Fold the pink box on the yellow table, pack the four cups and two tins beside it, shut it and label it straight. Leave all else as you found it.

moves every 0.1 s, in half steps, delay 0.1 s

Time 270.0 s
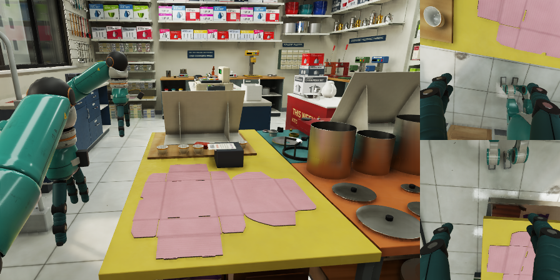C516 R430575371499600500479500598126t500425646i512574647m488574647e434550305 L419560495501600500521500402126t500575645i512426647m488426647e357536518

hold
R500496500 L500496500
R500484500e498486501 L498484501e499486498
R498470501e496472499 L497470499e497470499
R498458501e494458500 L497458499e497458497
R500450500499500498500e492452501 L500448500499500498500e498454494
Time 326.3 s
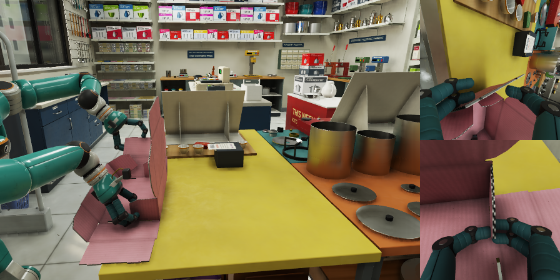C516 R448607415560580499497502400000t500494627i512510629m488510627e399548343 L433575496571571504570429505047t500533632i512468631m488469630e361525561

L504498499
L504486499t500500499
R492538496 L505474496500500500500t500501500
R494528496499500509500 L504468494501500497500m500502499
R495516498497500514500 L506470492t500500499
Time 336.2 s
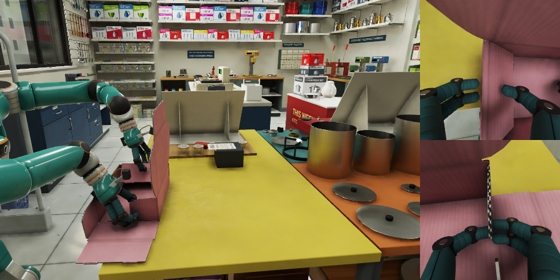C516 R448607415559580498496501400000t500494627i512510629m488510626e399549344 L444591472536592488499487401034t500527633i512476629m488476629e382532541

L513524493514494503500t500505496
L513530495523490505500
L509538497518492504500
L508542499510496503500m500499500
L507530502
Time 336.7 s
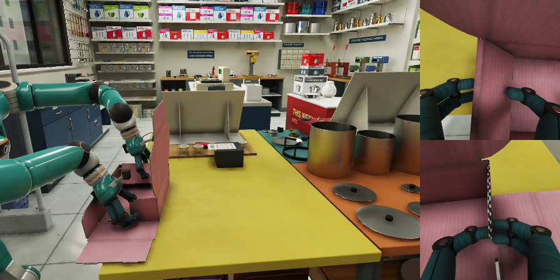C516 R448607415559580498496501400000t500494627i512510629m488510626e399549344 L446597470534594500505498400045t500533627i512471630m488471631e387534533

L505512502502500499500t500499501
Lt500498501
Lt500497501
Lt500500502i500504500m500504500
L504506505i500505500m500505500
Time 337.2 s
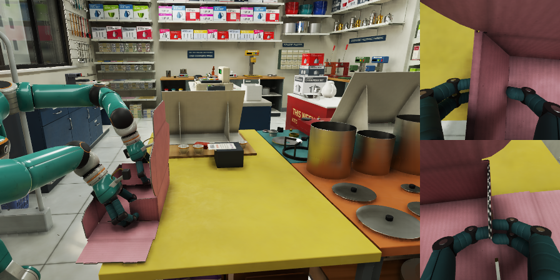C516 R448607415559580498496501400000t500494627i512510629m488510626e399549344 L447601471534594502505500400046t500533628i512471630m488470631e387536532

L503508509m500505500
L502508512i500505500m500505500
L502508512i500505500m500505500
L503508509m500505500
L503508509i500505500m500505500
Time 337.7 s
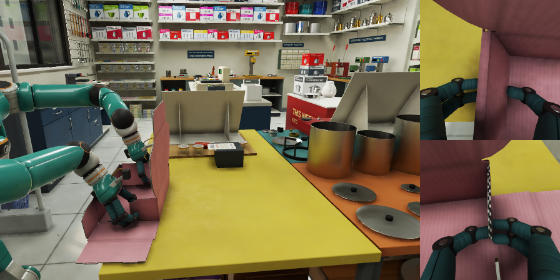C516 R448607415559580498496501400000t500494627i512510629m488510626e399549344 L447602473534594502505500400041t500535630i512477630m488477630e387536534

L502508512i500504500m500505500
L502508512i500504500m500505500
Li500504500m500505500
Lt500499500i500504500m500505500
Li500504500m500505500
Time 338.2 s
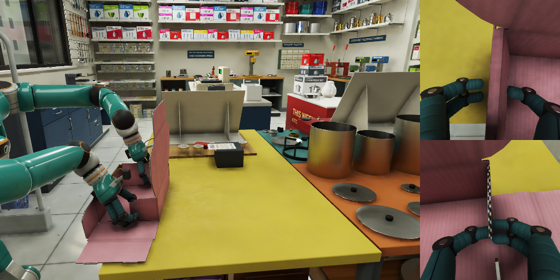C516 R448607415559580498496501400000t500494627i512510629m488510626e399549344 L447603475534594502505500400034t500535630i512483630m488484630e386537535

Li500504500m500505500
Lt500500501i500504501m500505500
Li500504500m500505500
Li500505500m500505500
Li500505500m500500499
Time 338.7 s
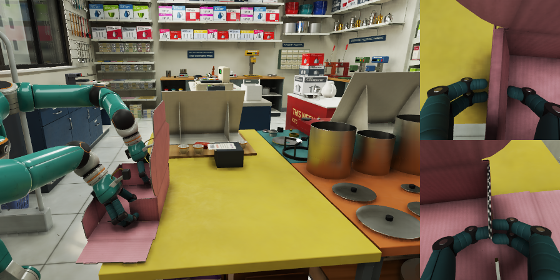C516 R448607415559580498496501400000t500494627i512510629m488510626e399549344 L447603475534594502505500400028t500535631i512489631m488490631e386537535

Li500505500m500499499
Lt500499501i500500499m500501499
Lt500493499i500504497m500507497
Lt500485496i500508494m500511495
Lt500481493i500512492m500513492
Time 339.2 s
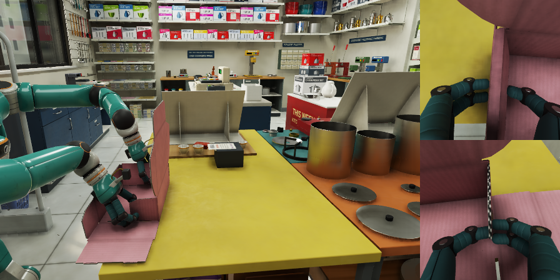C516 R448607415559580498496501400000t500494627i512510629m488510626e399549344 L447603475534594502505500400024t500533631i512492630m488492630e386537535

Lt500485494m500512493
Lt500486493i500516494m500517493
Lt500490495i500515495
Lt500491496i500515495m500515494
Lt500490494i500514493
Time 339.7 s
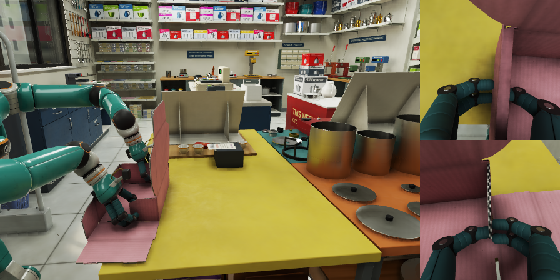C516 R448607415559580498496500400000t500494627i512510629m488510626e399548344 L447603477534594503506501400004t500521628i512499629m488499629e385537536

hold
Lm500514491
hold
hold
hold
L504502499500500500500
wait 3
L504502501500500500500
hold
L504502499
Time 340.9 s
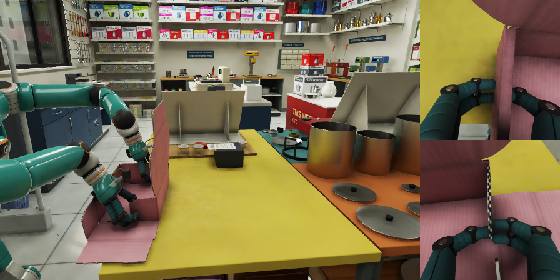C516 R448607415559580498496501400000t500494627i512510629m488510626e399549344 L447603477534594503505502400004t500523629i512502629m488501630e385536536

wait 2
Lt500493497i500506496m500506496
Lt500501500i500501500m500501500
Lt500502500i500499500m500499500
Lt500503500i500497500m500497500
Lt500503499i500496499m500496499
Lt500505499i500488499m500488499
Lt500504501i500481500m500486499
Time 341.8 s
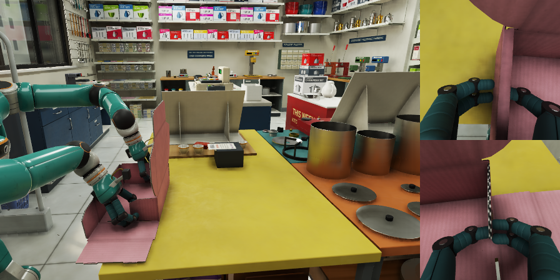C516 R448607415559580498496501400000t500494627i512510629m488510626e399549344 L447603477534594503505501400012t500527629i512498630m488498630e385536536

Li500485501m500485501
L504500492495502498500t500500502m500491501
L507496472488506491500t500498502m500495501
L508494469485508486500
L509494484482510485500t500497501
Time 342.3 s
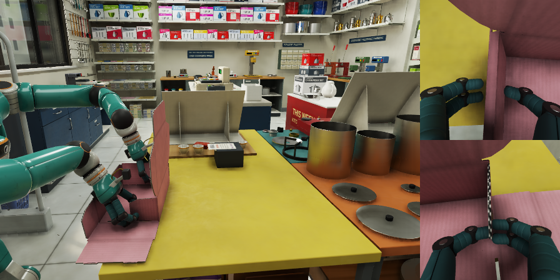C516 R448607415559581498496501400000t500494627i512510629m488510626e399549344 L447602473539592497502496400031t500530631i512482630m488482630e385537537

L509494497479510484500t500503502i500502500m500502500
L508492499478512485500t500497499i500508497m500508497
L508492499476514485500t500490495i500512494m500512494
L508492499474516486500t500485493i500513493m500513493
L508490497473518484500t500490496i500510495m500511496
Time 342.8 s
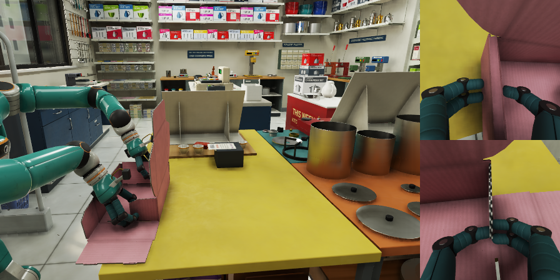C516 R448607415559580498496501400000t500494627i512510629m488510626e399549344 L449599473549583474490476403024t500525630i512484629m488484628e378540546

L506490494471520483500t500492495i500513496m500514497
L508488493469522484500t500496497i500512497m500512498
L507486491469522484500t500499498i500509499m500509499
L507484489469524484500t500501499i500505499m500506500
L507484489471524485500t500501498i500504499m500504500
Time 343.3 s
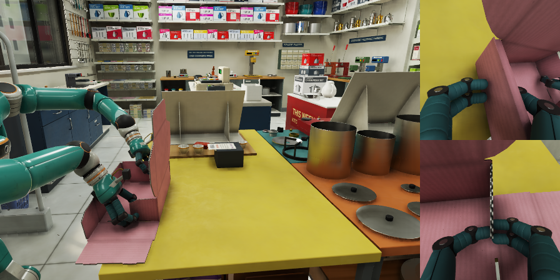C516 R448607415559580498496501400000t500494627i512510629m488510626e399549343 L450597474552566446469455416018t500523630i512488630m488488629e368543556

L507484489474520486500t500501499i500504499m500504500
L507486489484512491500t500500499i500503499m500503500
Lt500500499i500503499
Lt500497498m500504499
L506496487496502499500t500491495i500508496m500509496
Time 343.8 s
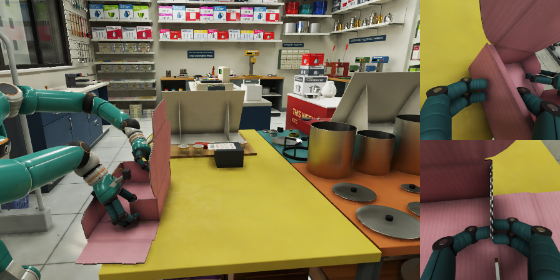C516 R448607415559580498496501400000t500494627i512510629m488510626e399549343 L450595474550553432456448427024t500528631i512487631m488486631e364548559

Lt500485493i500512494m500513494
Lt500486493i500512494m500514494
L504494488t500493497i500509496m500510496
L504496488t500498499i500506498m500508497
L504500488
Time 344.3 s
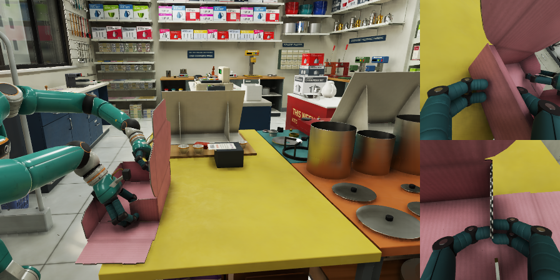C516 R448607415559580498496501400000t500494627i512510629m488510626e399549343 L450595474550553431455448427018t500523629i512489629m488487630e363549559

L502506489i500505499
L502512489
L502516487t500497499i500504499m500507498
L502516487m500506498
L501518485t500498499i500503500
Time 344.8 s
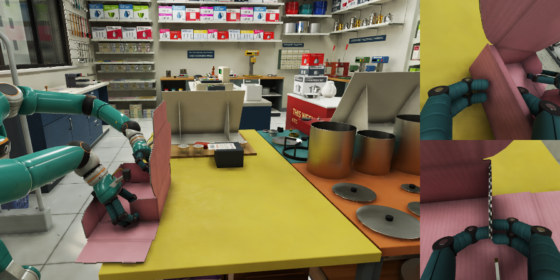C516 R448607415559580498496500400000t500494627i512510629m488510626e399548343 L450597474551552431455448428018t500524630i512490629m488488629e363550558

L501520485t500500499i500501501m500504499
L499524485
L496528484
L496532484m500501502
L496534484
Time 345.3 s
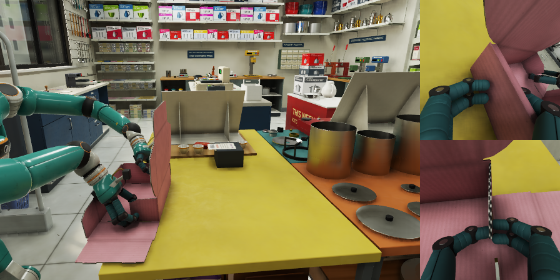C516 R448607415559580498496500400000t500494627i512510629m488510626e399548344 L451599474551551431455447428019t500527629i512492627m488491627e363552558

L496536484
L496538484
L496538484
L496540484
L496540484502502499500
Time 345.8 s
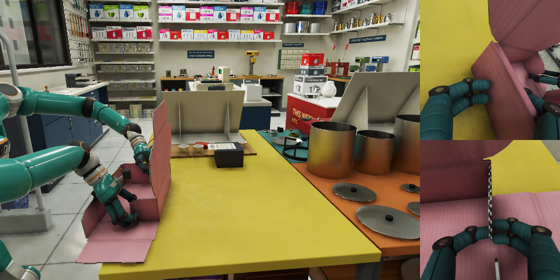C516 R448607415559580498496500400000t500494627i512510629m488510626e399549344 L451599474550552431456446428021t500529629i512491627m488491627e363553558

hold
L496542484
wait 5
L496542484504502499500
L496542484508502499500
L496542484514502497500
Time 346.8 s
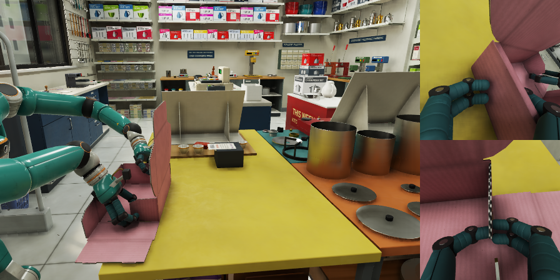C516 R448607415559580498496500400000t500494627i512510629m488510626e399549344 L451599474550553431457446428022t500530629i512491628m488491627e364552557

L496542482516502498500
L496542484515502499500
L496544484506502498500
L496546484497502497500
L497548486493500498500
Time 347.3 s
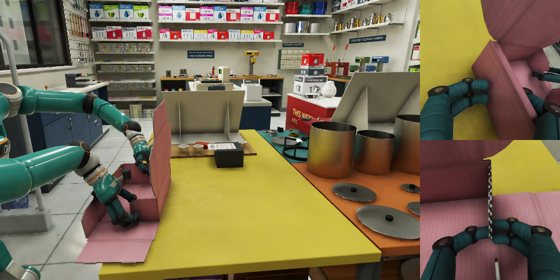C516 R448607415559580498496500400000t500494627i512510629m488510626e399549344 L451599474549556433456450425022t500529629i512490628m488491628e365549557

L497548486493500498500
L497546486497502497500
hold
hold
R506504500500500500500
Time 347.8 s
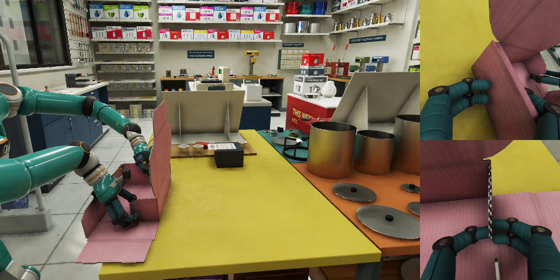C516 R448607415559580498496500400000t500494627i512510629m488510627e399549344 L451600474550553432457446427023t500531629i512491627m488491627e364552557

hold
hold
hold
R504504501500500500500
hold
R506504500
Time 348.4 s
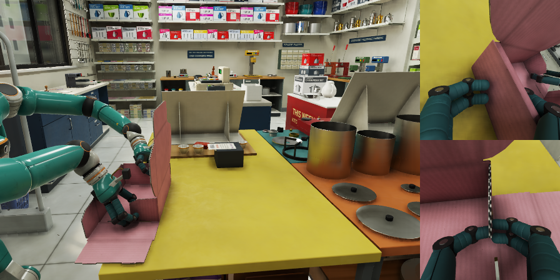C516 R448606415559581497496500400000t500494628i512510630m488509628e399548344 L451600474550553432457447427023t500531629i512491627m488491627e364551557

hold
R504504499500500500500
hold
R504504501
Rt500512490m500489494
hold
Rt500507495i500495497m500494497
Rt500500501i500499500m500499500
Rt500498500i500501500m500501500
Rt500497500i500503500m500503500
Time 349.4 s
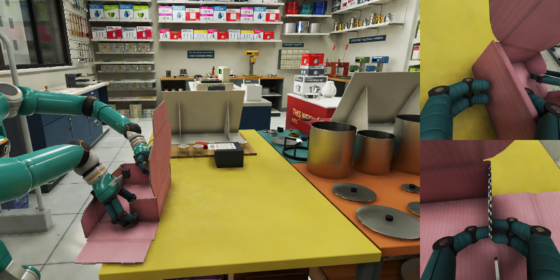C516 R448606414559581497495500400000t500494629i512510630m488509629e399548344 L451600474550553432457446427023t500531629i512491627m488491626e364551557

Rt500496499i500504499m500504500
Rt500489500i500508500m500509501
Rt500482502i500518500m500517502 L494544489
Rt500478501i500522503m500518506
Ri500518502m500521506
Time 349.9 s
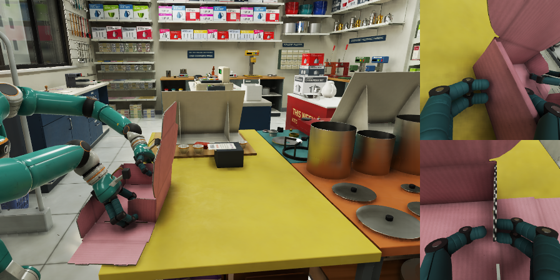C516 R448606414559581497496500400018t500483629i512519630m488518629e399548344 L451600473550553431457446428024t500531629i512491629m488490628e364552557

Ri500506500m500519506
Rm500519505
Rm500517504
hold
Ri500499500m500513503
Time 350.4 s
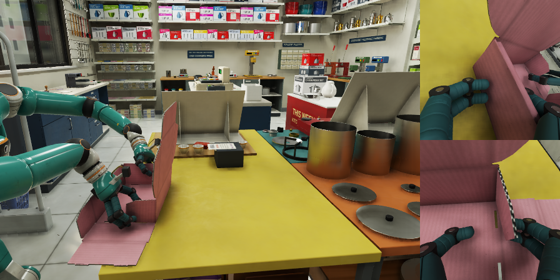C516 R448605415559580497496500400050t500467629i512533631m488534633e400548344 L451600473550553431457446428024t500531629i512491629m488490628e364552557

R502522495501500502500
R497536497503498503500
R494542496m500510504
R494538496
R496530499504498505500m500508506
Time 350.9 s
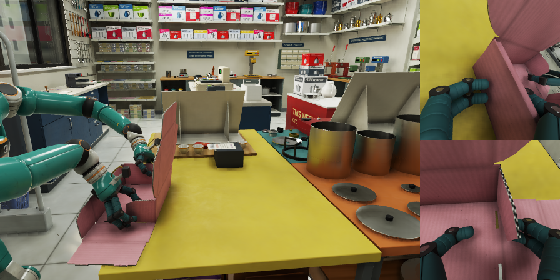C516 R448606415560580498497500400051t500467629i512533631m488537631e399548344 L451600473550553431457446428024t500531629i512491629m488490628e364552557

R498522505510496505500m500508507
R498512511515494505500i500498499m500507507
R501504515515492505500m500505506
R504498518515490505500m500501505
R507492521516490503500m500497504
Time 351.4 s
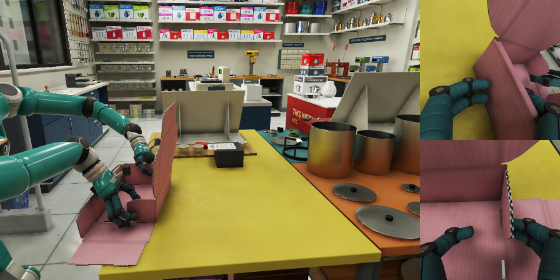C516 R447604418557582505502505400055t500467629i512532631m488544636e399547343 L451600473550553431457446428024t500531629i512491629m488490628e364552557

R509486520515490501500m500493502
R507480519513488502500t500500501m500492499
R505480520513488502500m500492494
R507482519513488502500m500493493
R507486521518488502500m500495493
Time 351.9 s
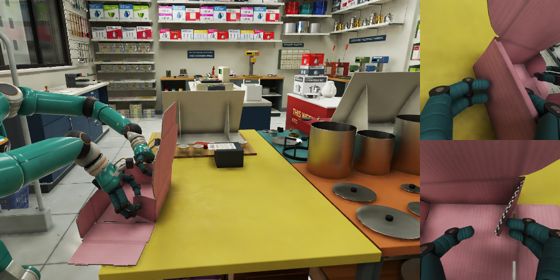C516 R448599423554581520511517402051t500467630i512532630m488537637e398546340 L451600473550553431457446428024t500531629i512491629m488490628e364552557

R509490524522484503500
R513498523520486501500i500499500
R518500521
R523502522t500500499
R526504520i500499501
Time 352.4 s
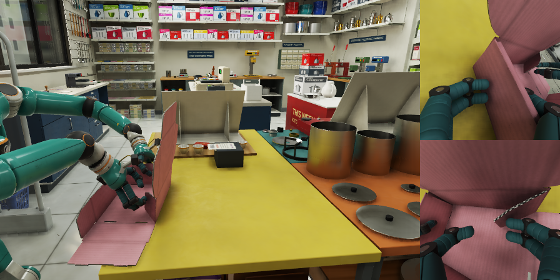C516 R450596430551578538521531407048t500467630i512532630m488532630e397547338 L451600473550553431457446428024t500531629i512491629m488490628e364552557

R522506513
R513504506502500499500
hold
hold
hold
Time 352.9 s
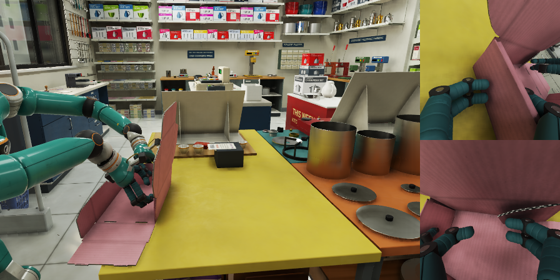C516 R454596433551577538521532408048t500467630i512531631m488532630e398547341 L451600473549553431457446428024t500531629i512491629m488490628e364552557

hold
Ri500501500
R504508499
hold
R504506499
hold
Ri500501499
R504502499
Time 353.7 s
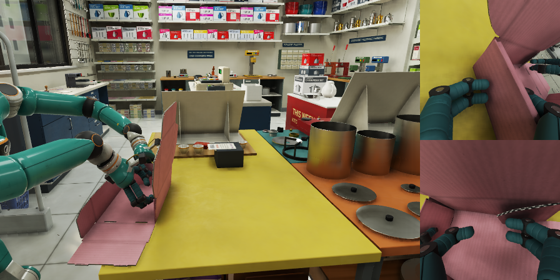C516 R454597433551577538521532408048t500467629i512531631m488532630e398548341 L451600473550553431457446428024t500531629i512491629m488490628e364552557

R506492500497500499500
R506478498493502498500i500501500
R489464487491504499500e502466495
R470454475492506501500
R461454474495514504500
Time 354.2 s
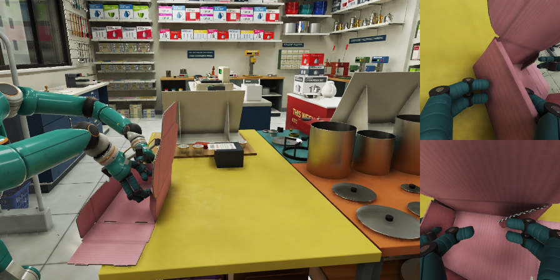C516 R452590430553578534520527406048t500467629i512532630m488532630e399544341 L451600473549553431457446428024t500531629i512491629m488490628e364552557

R459462481499524509500
R464478496504540516500
R469494509511552519500
R472504516514558522500
R474506516515560524500
